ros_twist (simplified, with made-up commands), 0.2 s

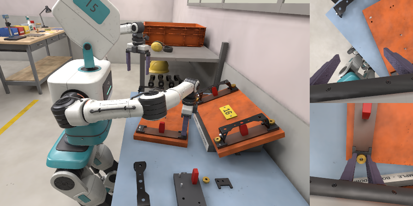R 529 -45 917, 0 0 -100, 27 96 0, 27. L 270 330 1109, 0 0 -100, 87 -50 0, 128. Base. Camera 328 -824 1497, 5 88 -47, 100 -3 4

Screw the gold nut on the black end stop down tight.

right_twist: {linear: {x: -0.002, y: -0.001, z: 0.000}, angular: {x: -0.01, y: -0.01, z: -2.08}}
right_gripper: {position: 0.000}
left_twist: {linear: {x: 0.000, y: 0.000, z: 0.000}, angular: {x: 0.00, y: 0.00, z: 0.00}}
left_gripper: {position: 0.128}
cmd_vel: {linear: {x: 0.000, y: 0.000}, angular: {z: 0.00}}
